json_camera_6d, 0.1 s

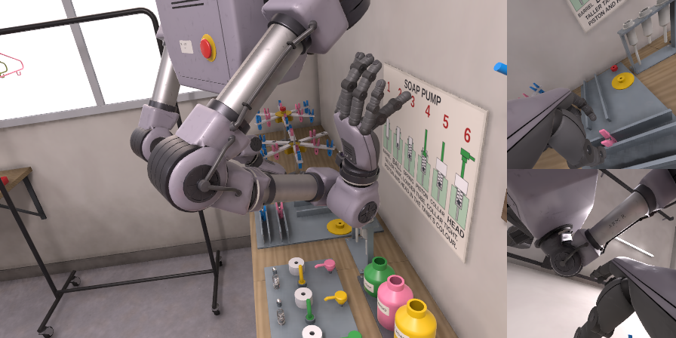R 205 -137 567, 54 -80 -25, -76 -34 -56, 96, tips 15 -12 123, 26 105 124, 5 106 125, -16 106 122, -40 102 103. L 83 86 1254, 14 89 44, -96 24 -17, 28, tips 15 -16 124, 23 -76 126, 5 -44 74, -11 -40 66, -27 -38 59. Base. Camera 747, -14 -89 -44
{"right": {"position": [0.205, -0.137, 0.567], "rotation": [-0.367, -0.490, 0.790, -0.755, -0.339, -0.561], "gripper": 0.096, "thumb": [0.015, -0.012, 0.123], "index": [0.026, 0.105, 0.124], "middle": [0.005, 0.106, 0.125], "ring": [-0.016, 0.106, 0.122], "little": [-0.040, 0.102, 0.103]}, "left": {"position": [0.083, 0.086, 1.254], "rotation": [0.257, 0.398, -0.881, -0.956, 0.236, -0.172], "gripper": 0.028, "thumb": [0.015, -0.016, 0.124], "index": [0.023, -0.076, 0.126], "middle": [0.005, -0.044, 0.074], "ring": [-0.011, -0.040, 0.066], "little": [-0.027, -0.038, 0.059]}, "base": [0.000, 0.000, 0.000]}

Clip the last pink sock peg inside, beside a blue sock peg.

{"right": {"position": [0.205, -0.137, 0.567], "rotation": [-0.368, -0.490, 0.791, -0.755, -0.339, -0.561], "gripper": 0.096, "thumb": [0.015, -0.012, 0.123], "index": [0.026, 0.105, 0.124], "middle": [0.005, 0.106, 0.125], "ring": [-0.016, 0.106, 0.122], "little": [-0.040, 0.102, 0.103]}, "left": {"position": [0.085, 0.096, 1.259], "rotation": [0.254, 0.400, -0.881, -0.957, 0.235, -0.169], "gripper": 0.028, "thumb": [0.015, -0.016, 0.124], "index": [0.023, -0.076, 0.125], "middle": [0.005, -0.044, 0.074], "ring": [-0.011, -0.040, 0.066], "little": [-0.027, -0.038, 0.059]}, "base": [0.000, 0.000, 0.000]}
